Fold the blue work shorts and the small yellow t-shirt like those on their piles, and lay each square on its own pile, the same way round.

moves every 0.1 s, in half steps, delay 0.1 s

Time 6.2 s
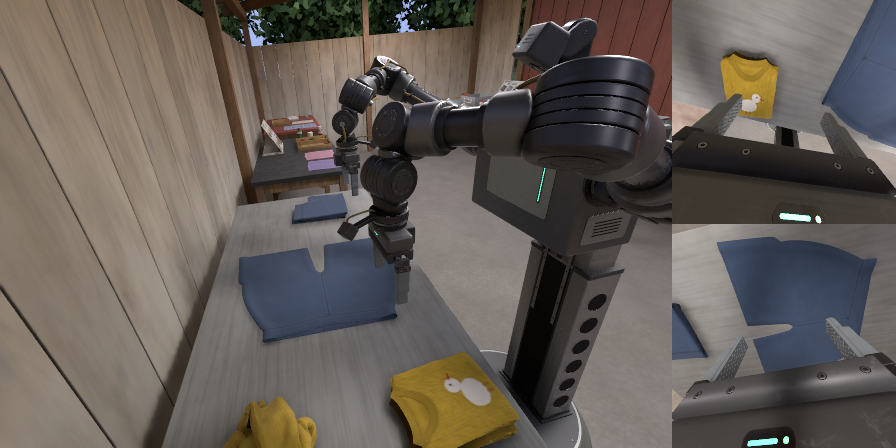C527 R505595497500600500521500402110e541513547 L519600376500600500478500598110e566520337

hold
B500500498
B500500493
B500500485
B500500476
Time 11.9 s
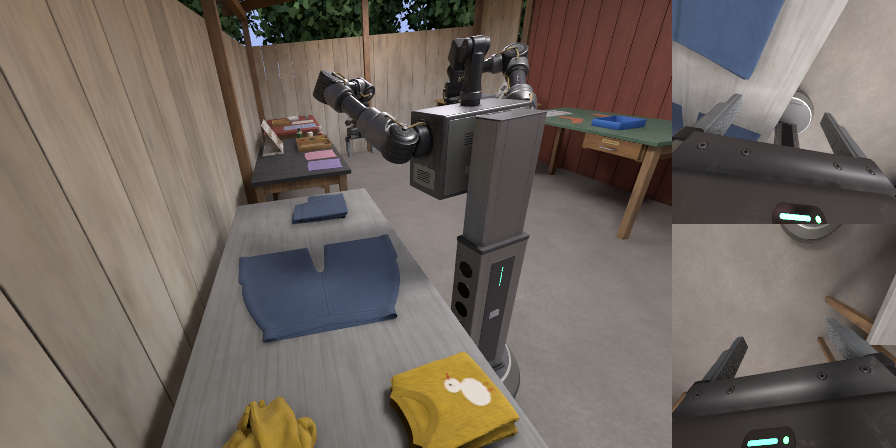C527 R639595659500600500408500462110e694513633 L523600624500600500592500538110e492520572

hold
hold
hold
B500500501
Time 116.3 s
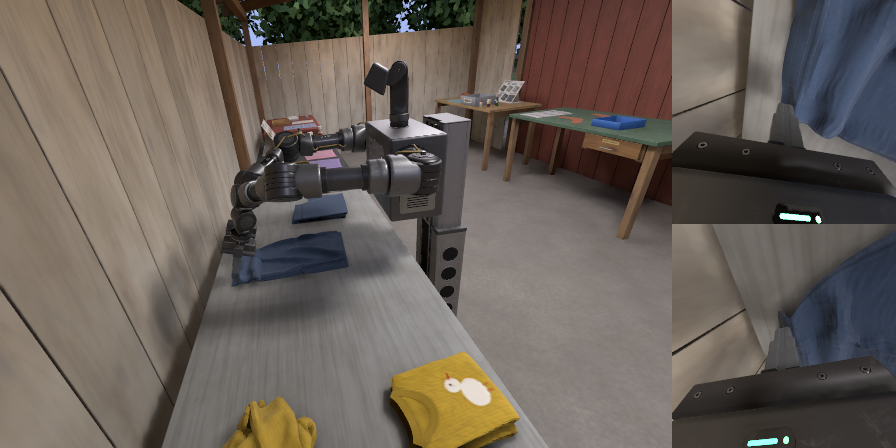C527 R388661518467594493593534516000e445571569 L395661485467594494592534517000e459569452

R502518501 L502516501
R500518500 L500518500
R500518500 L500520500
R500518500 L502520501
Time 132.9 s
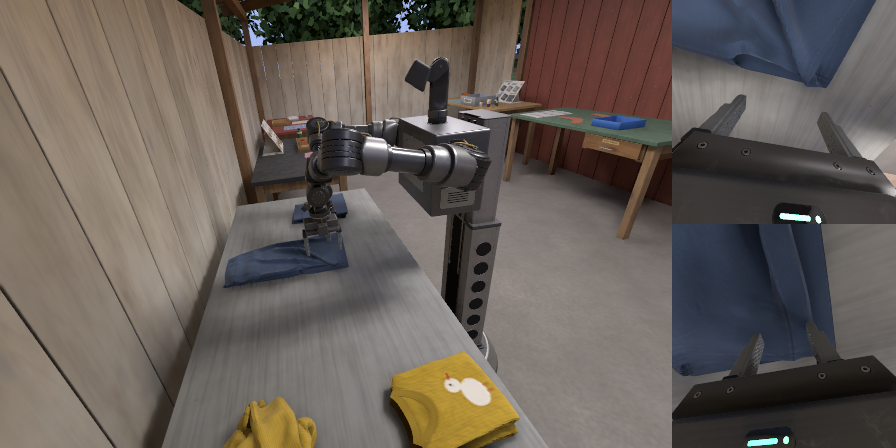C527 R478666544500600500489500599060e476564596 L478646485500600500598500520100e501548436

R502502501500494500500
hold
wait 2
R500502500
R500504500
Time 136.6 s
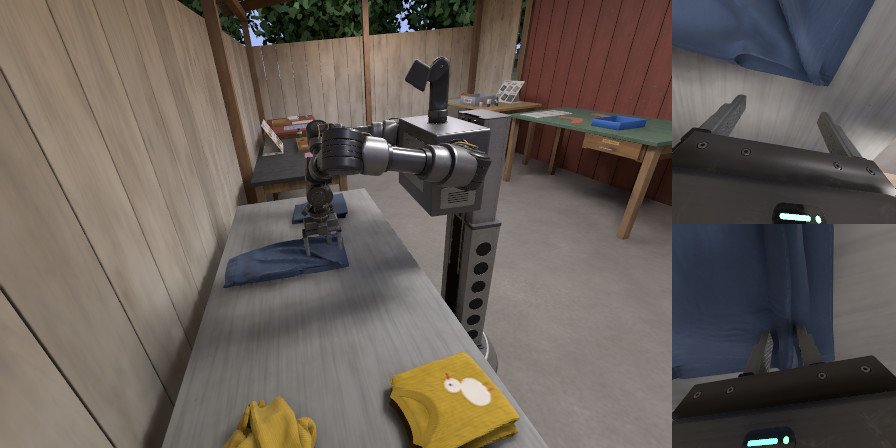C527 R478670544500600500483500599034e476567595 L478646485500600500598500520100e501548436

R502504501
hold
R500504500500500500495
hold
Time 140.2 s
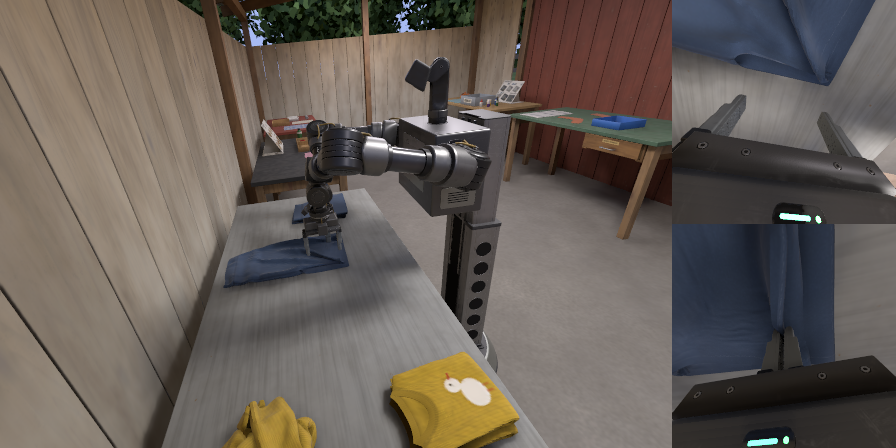C527 R478670544501600495483505598003e476568598 L478646485500600500598500520100e501548436

R500488513487498496500
R498486514487498496500
R498488514487500496500
R500492513486500498500
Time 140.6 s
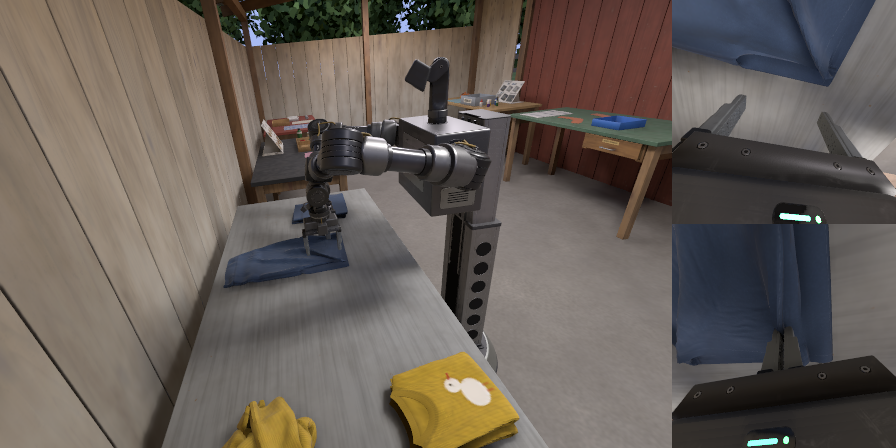C527 R478667547504599486483515597003e477568608 L478646485500600500598500520100e501548436

R500498513484500497500
R498500514482500496500
R499500516480500496500
R498502518480500496500
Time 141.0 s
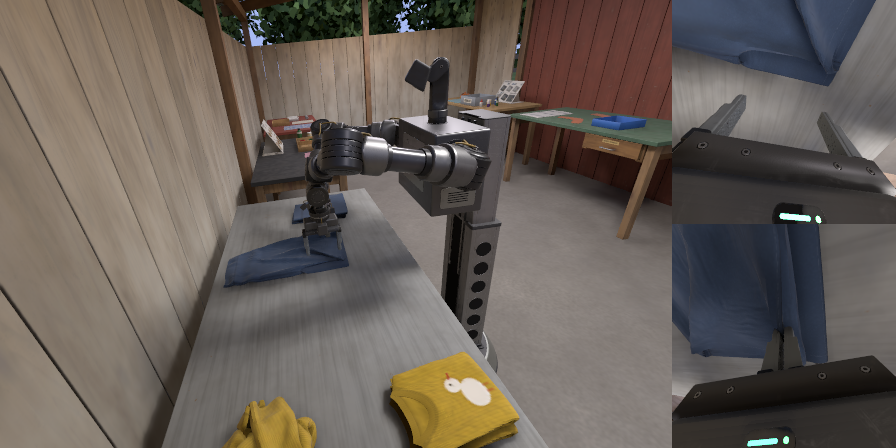C527 R477667549506596474483526595003e480570620 L478646485500600500598500520100e501548436

R498502520480500496500
R498502520480500496500
R498504520480500496500
R496504520480500496500
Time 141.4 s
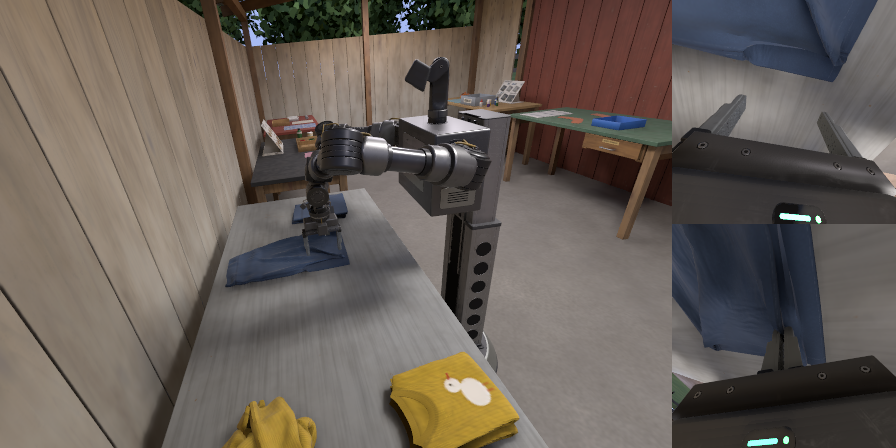C527 R477667553508592461484540590003e484574632 L478646485500600500598500520100e501548436

R496504518482500496500
R497502516482500496500
R500502515480500496500
R498502512480500496500
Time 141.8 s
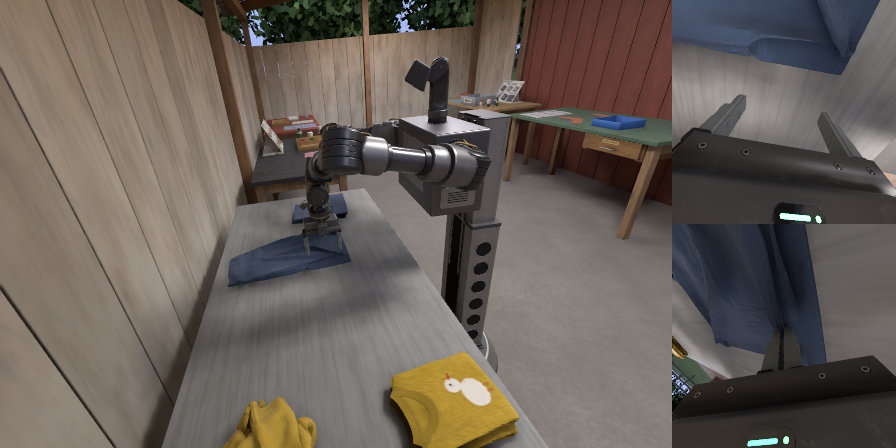C527 R476668557511585449486552584003e490579642 L478646485500600500598500520100e501548436

R500500508480500496500
R501498504482500496500
R501500503489500496500
R500500500
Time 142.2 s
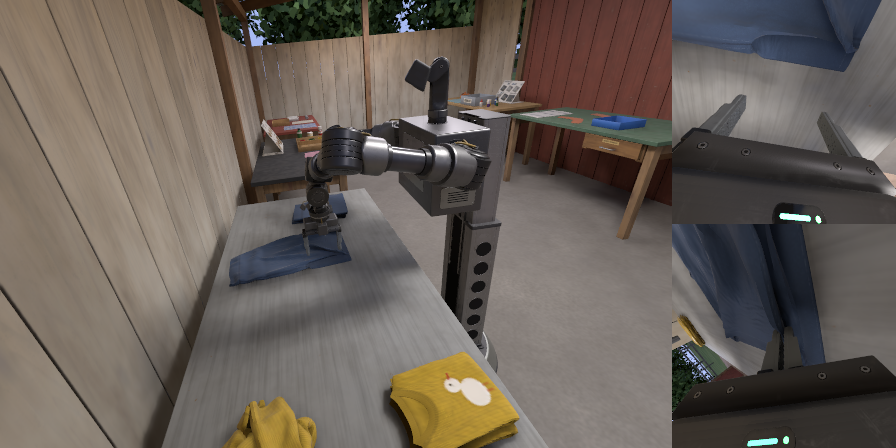C527 R476668558513577438487564576003e494583649 L478646485500600500598500520100e501548436

hold
hold
hold
L500502506500498500493
L498504512500498500487
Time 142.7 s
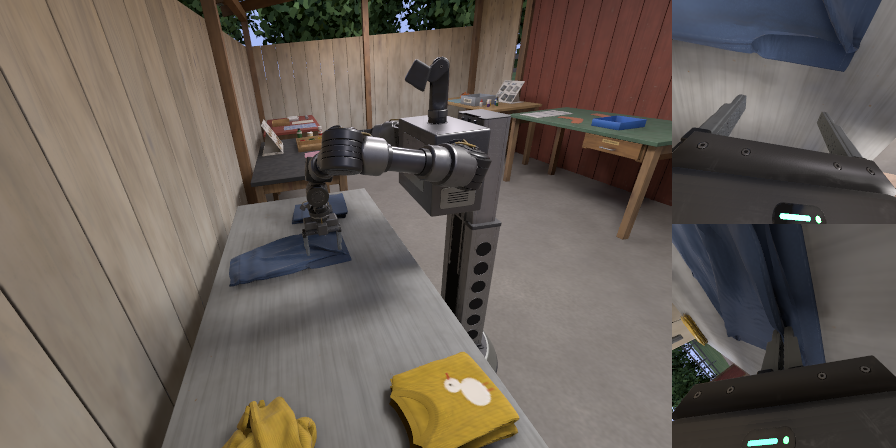C527 R476668558514577437487564576003e495583650 L478646485500600500598500520100e501548436

L498508520500496500500
L497512529500496500493
L497516537
L495518542500498500493
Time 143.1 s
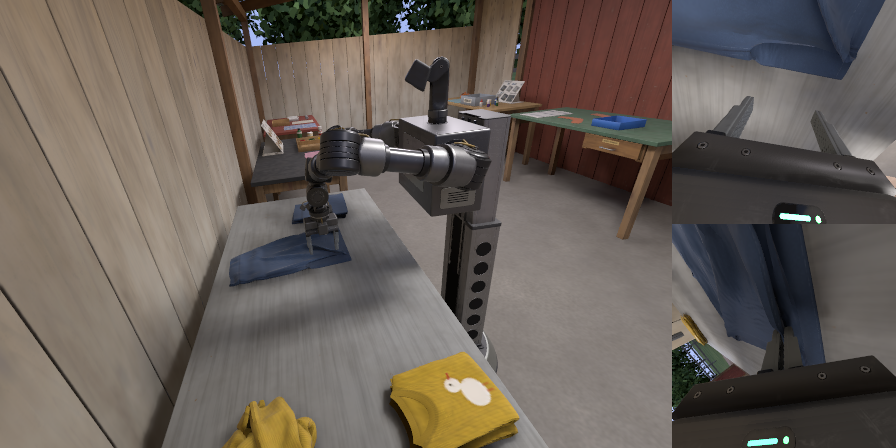C527 R476668558514577437487564576003e495583650 L477648489500600500598500522080e499550439

L494522546500496500500
L495524549500496500494
L495524549500496500500
L496524547500496500493
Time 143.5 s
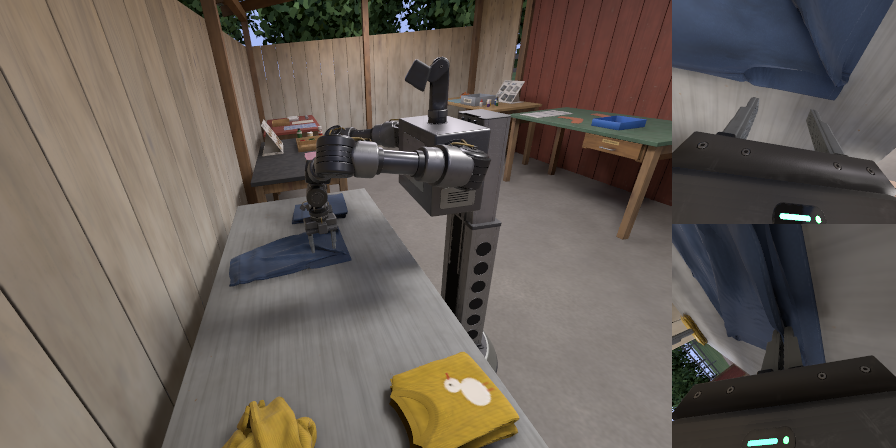C527 R476668558514577437487564576003e495583650 L476652499500600500597500524067e496554448

L495524542
L497524537500498500494e494514540
L498524527500496500500
L498522520
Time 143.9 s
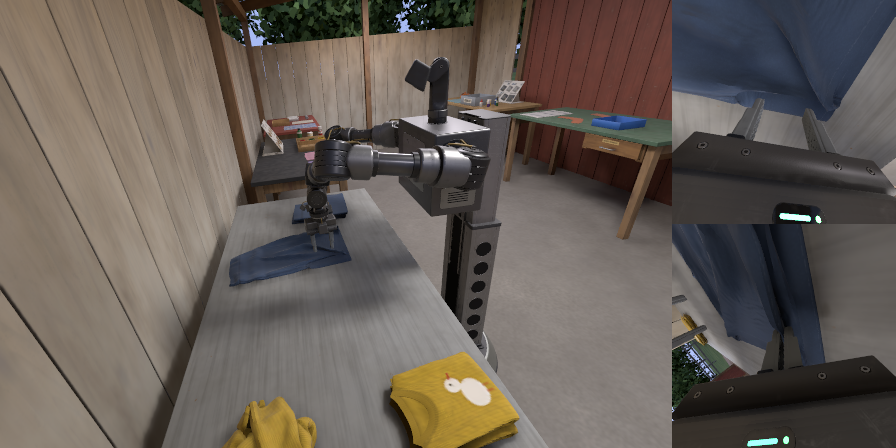C527 R476668558514577437487564576003e495583650 L475658508500600499596500526054e494559458

L500524513502496501500
L500524508
L501524504500496500500
L501524504
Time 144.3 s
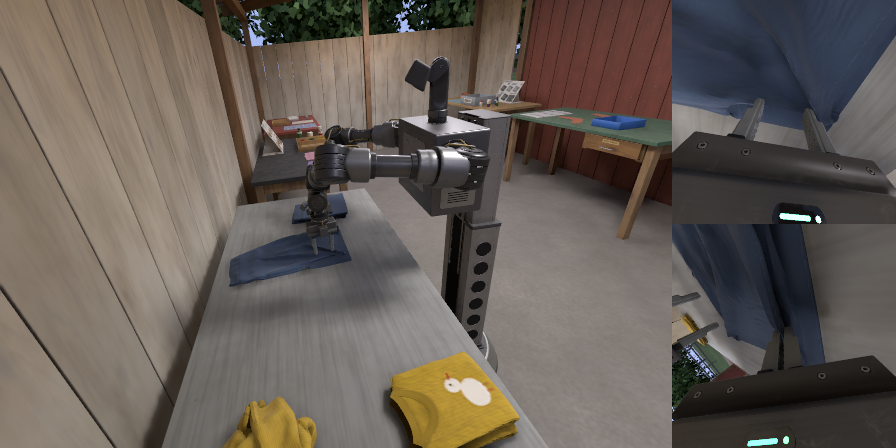C527 R476668558514577437487564576003e495583650 L475663511500600500596500529054e493563461

L499520502499498502500
L499512502499498502500
L502506501500498500500
hold
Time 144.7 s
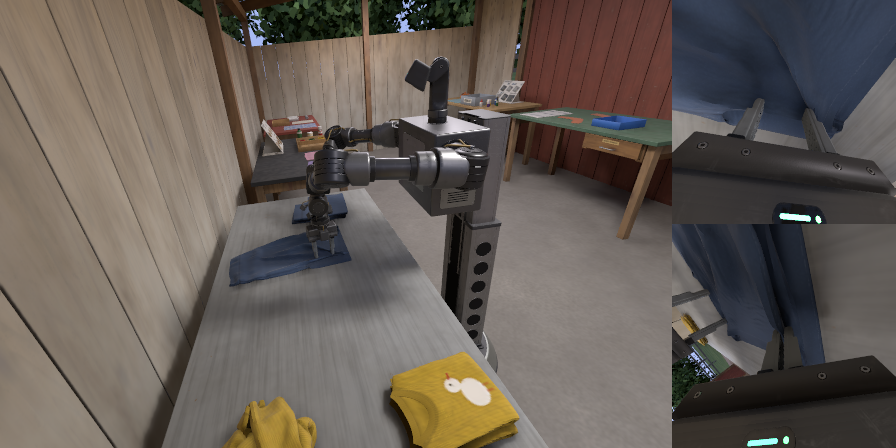C527 R476668558514577437487564576003e495583650 L475667512500600500595500531054e493566462

L500500500
hold
hold
L498504499
L494506498
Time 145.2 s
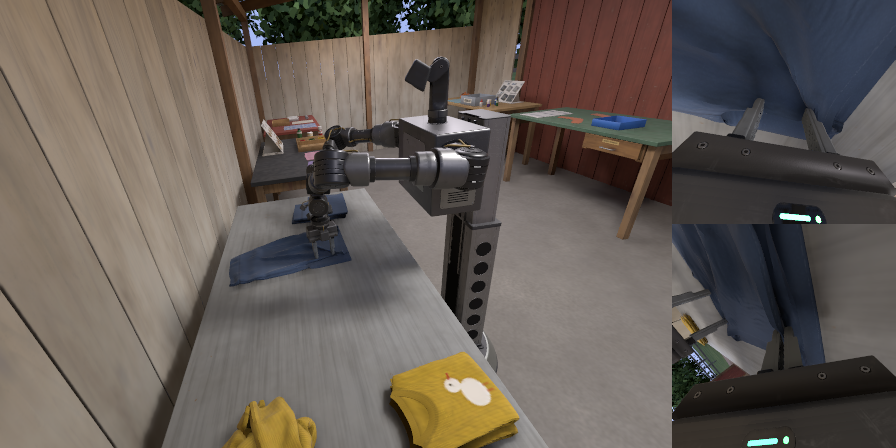C527 R476668558514577437487564576003e495583650 L475667512500600500595500531054e493566462

L492508498
L493508496
hold
L499504497
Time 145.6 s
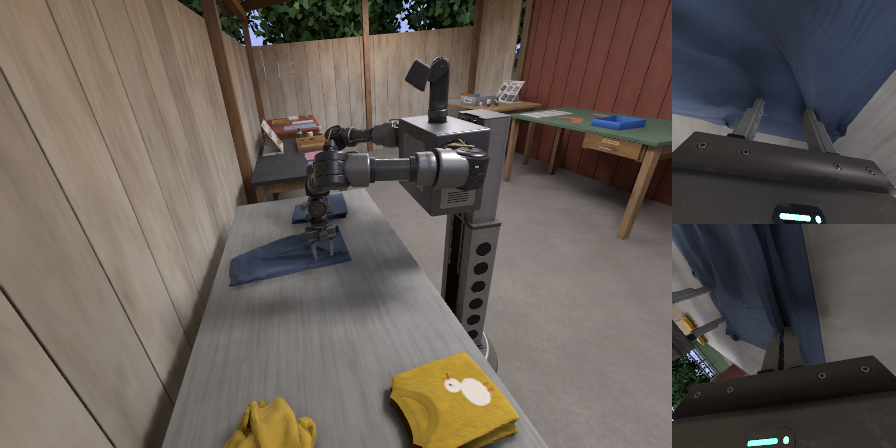C527 R476668558514577437487564576003e495583650 L474668512500600500595500531054e493567463

hold
L502502501
L502504501
L501504498
L501504498
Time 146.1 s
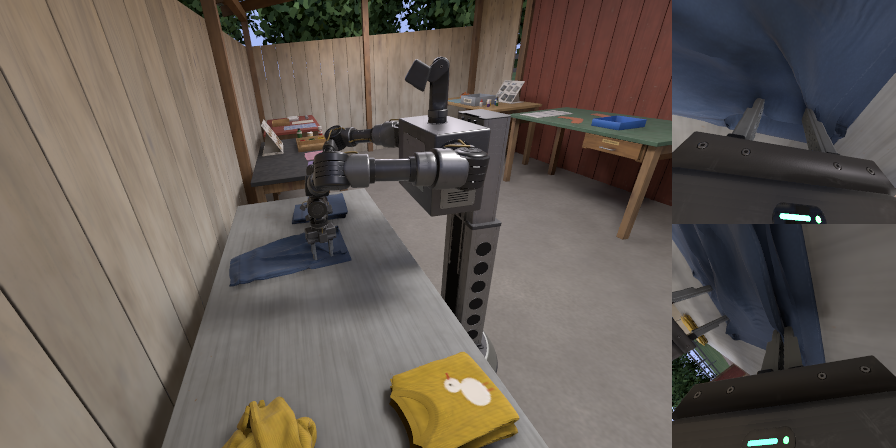C527 R476668558514577437487564576003e495583650 L474669512500600500595500531054e493568463

L500502500500500500492
L498502499
L496504499500500500490
L496504499
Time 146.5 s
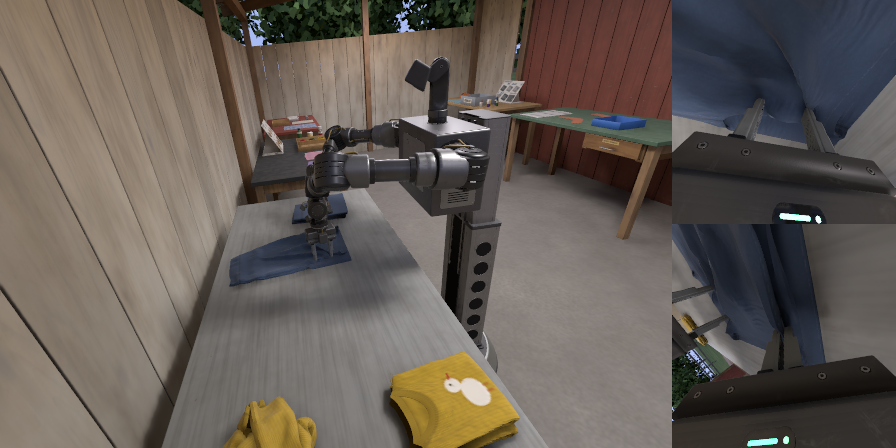C527 R476668558514577437487564576003e495583650 L474669511500600500595500531047e493568463

L494502498500500500493
L494504498
L494504498500500500495
L495504496
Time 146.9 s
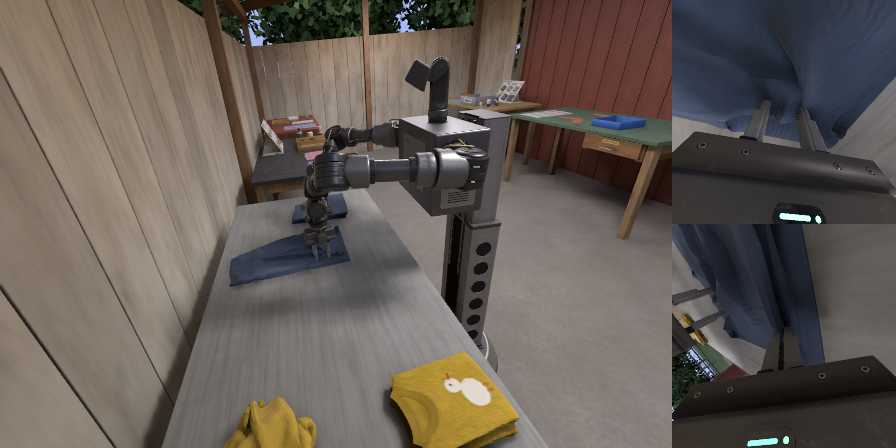C527 R476668558514577437487564576003e495583650 L473670511500600500595500531038e493569463

L495506496500498500495
L495504496
L495504496500500500494
L492506498
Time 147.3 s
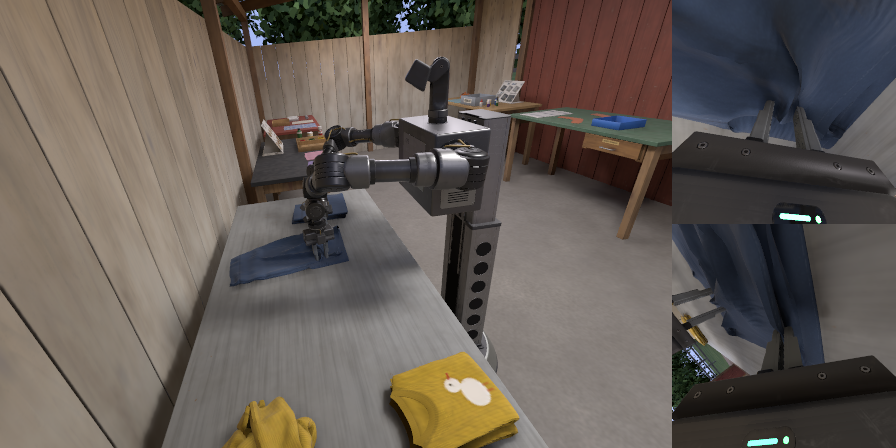C527 R476668558514577437487564576003e495583650 L472670511501600500595499532029e493569462

L494506498497500501495
L495506496
L495506496500500500494
L493504496500500500500
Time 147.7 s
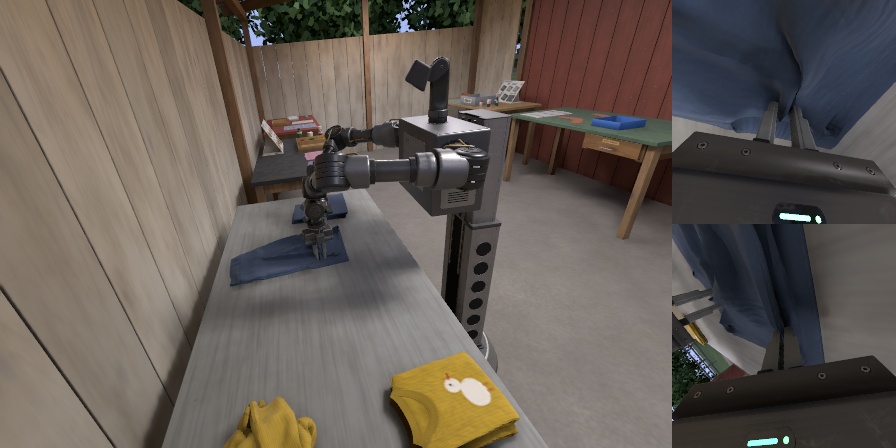C527 R476668558514577437487564576003e495583650 L471670511500600500595500531019e493569463

L493506496499500502495
L493506496
L493506496498500499497
L493506496
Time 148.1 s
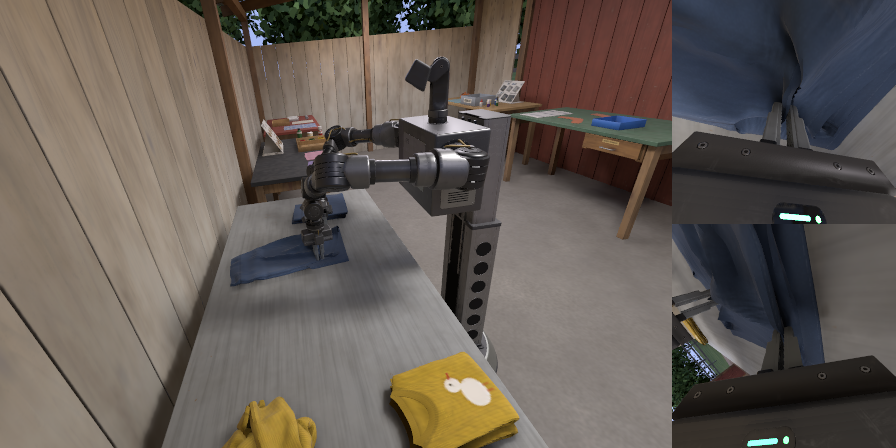C527 R476668558514577437487564575003e495583650 L470670511500600500595500531009e492569463

L494506494
L492506493
hold
L495506494
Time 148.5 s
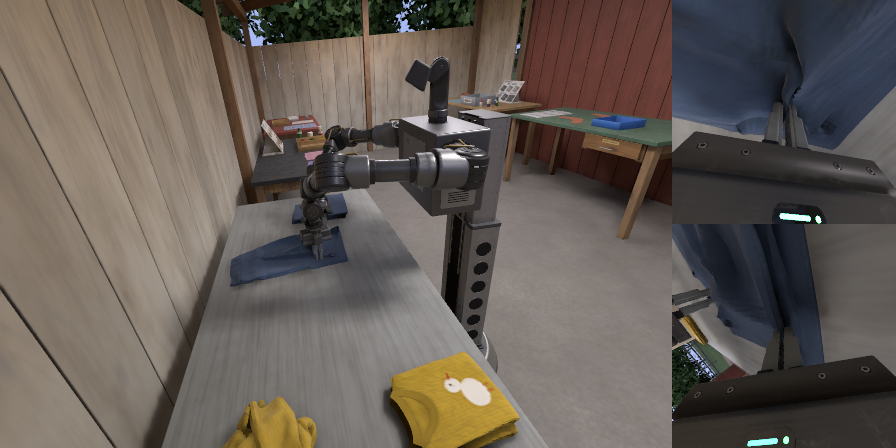C527 R476668558514576437487564575003e495583650 L469670510501600500595499531006e492569463

hold
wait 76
R500498500512500502500e488480486 L497500495
R499494497523502505500 L498494493
R499488491527502507500 L499488489499502502490
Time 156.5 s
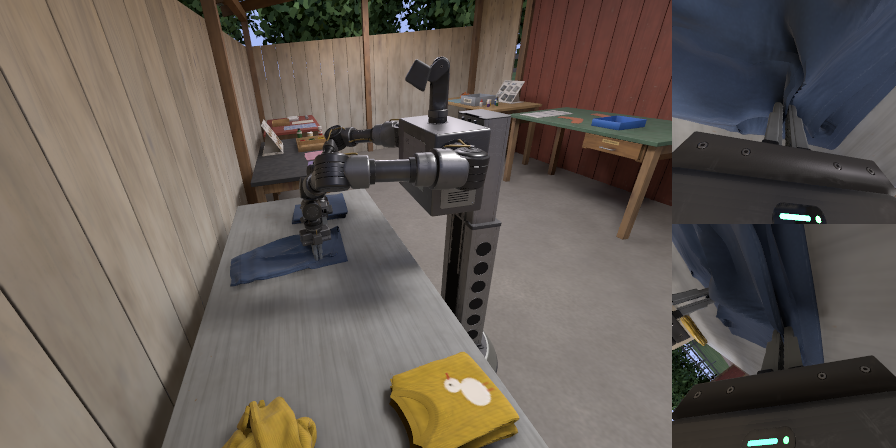C527 R476668558513578439487562577003e494582649 L469669510501600500595499531006e492569463

R498484487527500507500 L502482488
R500484485528500505500 L503480490
R500488485527500507500 L503484490
R501494484523500505500 L502492488498502499500
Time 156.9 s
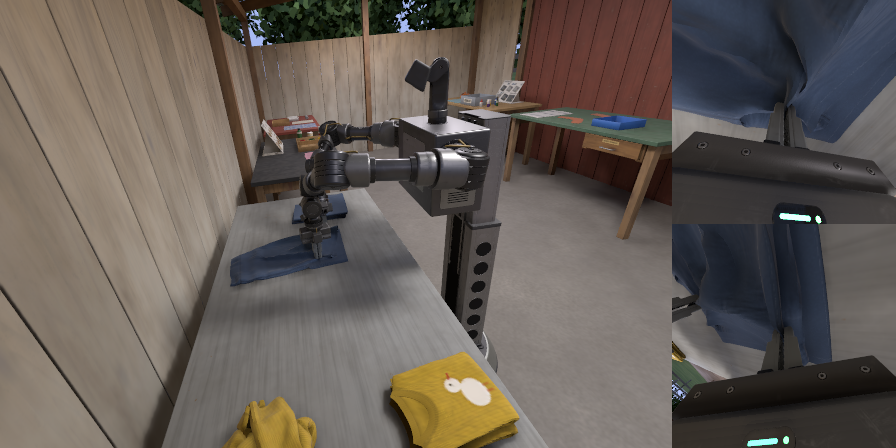C527 R476665556509589455486546588003e488575639 L469666509500600500595500530004e493566461

R504500482520500504500 L503498484
R504502480518500504500 L504500480500502500500
R505502478516500503500 L505502478
R505500478516500503500 L505502478499502502500
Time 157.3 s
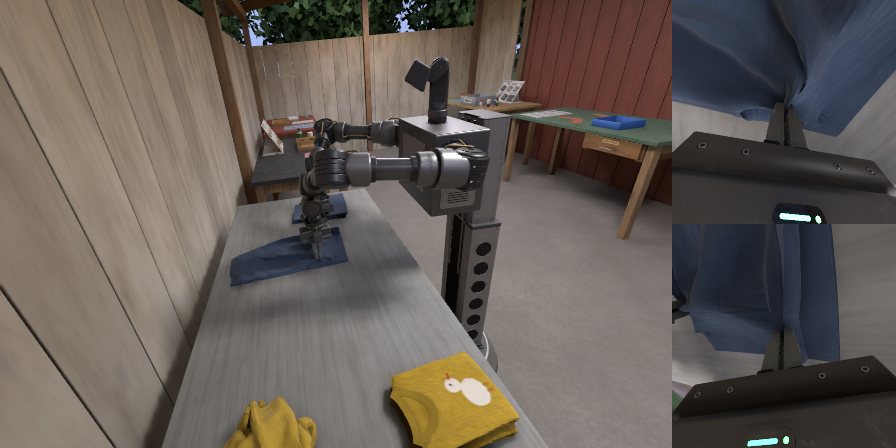C527 R477665552506595469484531594003e482570627 L470665506500600500596500529004e493565458

R504502480516500503500 L505502478
R502502486516500503500 L504500482500502500500
R502502492516500503500e489482448 L504502487
R501504496515500505500 L502504492500502500500
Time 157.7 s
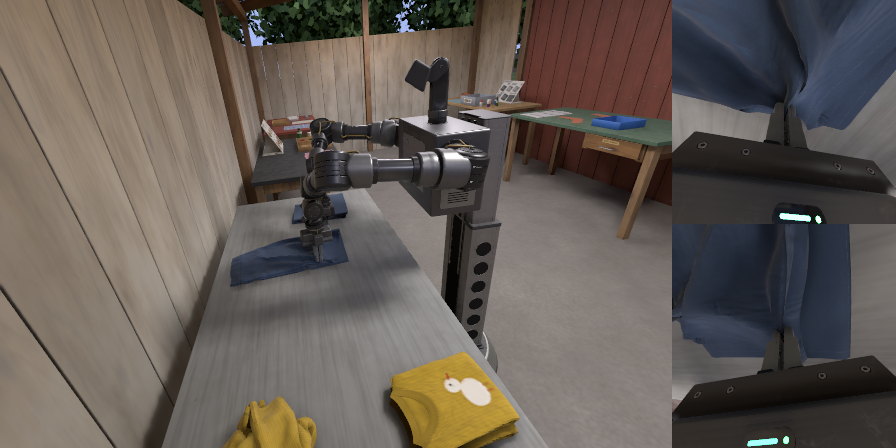C527 R477665548504598480484520597003e479568616 L471666501499600500596501528004e493565454

R500508500515500505500 L502508494
R501512503516500503500 L501512496498502499500
R501514504516500503500 L501514496498502499500
R501514504516500503500 L501512498
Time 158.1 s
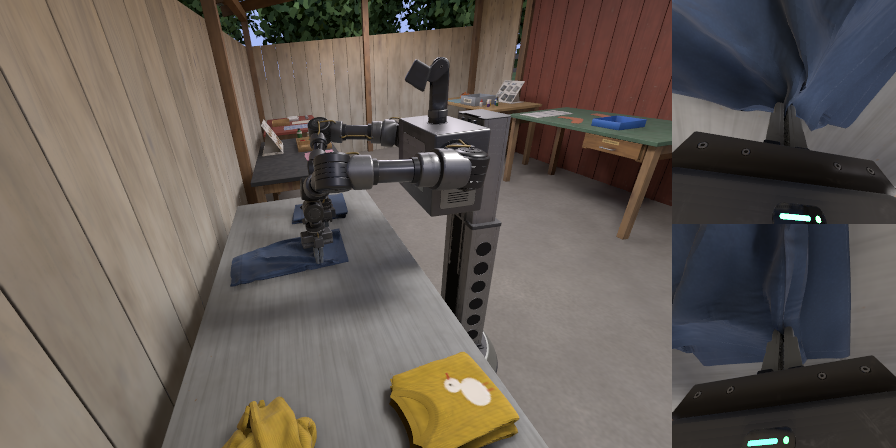C527 R477667547501600491483509598003e477566606 L471667500499600500596500527004e493566453

R501510504516500503500 L501510498500502500500
R501506504
hold
hold
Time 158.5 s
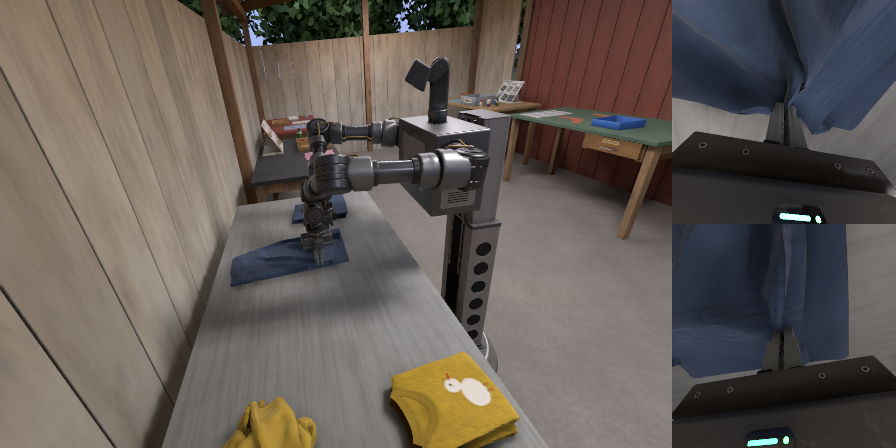C527 R477669548499600500483500599003e476566599 L471669500499600501597500525004e493567453

L501504496
R499500502503500499500 L501504496
hold
R501502503
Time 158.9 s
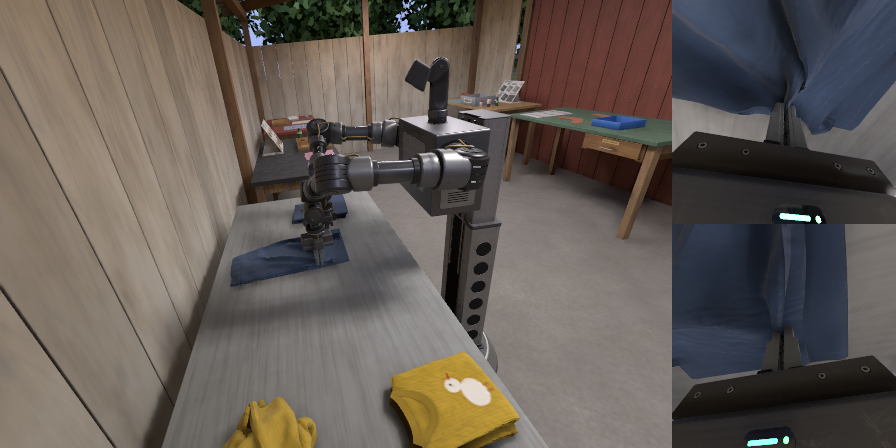C527 R477669548500600500483500599003e476566599 L471669500499600501597500525004e493567452

R501504503
hold
R499504502
hold
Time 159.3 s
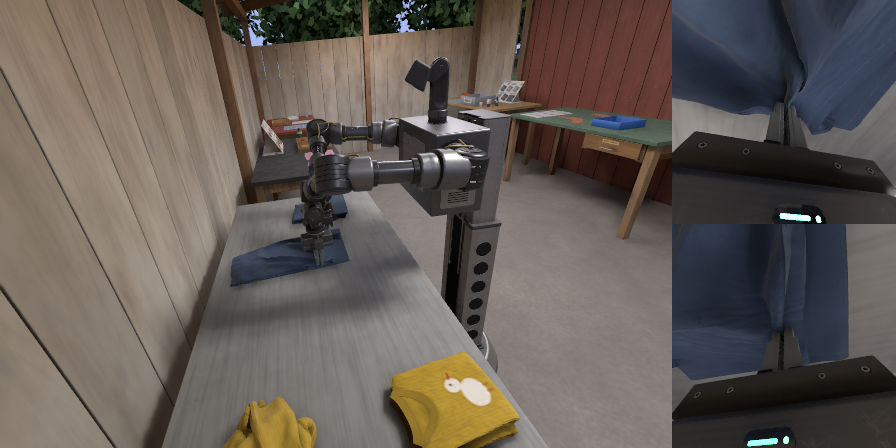C527 R477669548500600500483500599003e476567599 L471669500499600501597500525004e493567452

R501502503500500500510 L503504497497500501510
R500498506500500500505 L505504497497500501504
R500498508500500500505 L507502498498500499508
R498500506 L506502500
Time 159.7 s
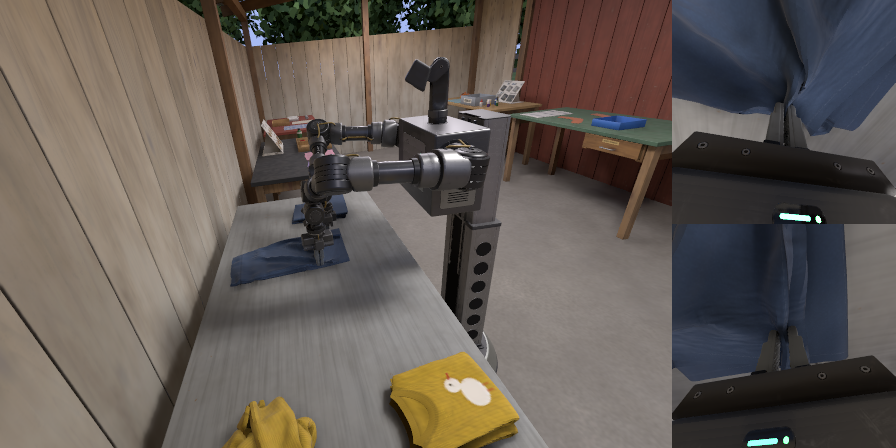C527 R477669549500600500483500599011e476567599 L471669500499600500597501525006e493567452

R500502508500500500512 L506502500498500499511
R500502508 L506502502
R500502508500500500507 L507502504500500500506
R498502506 L507502504
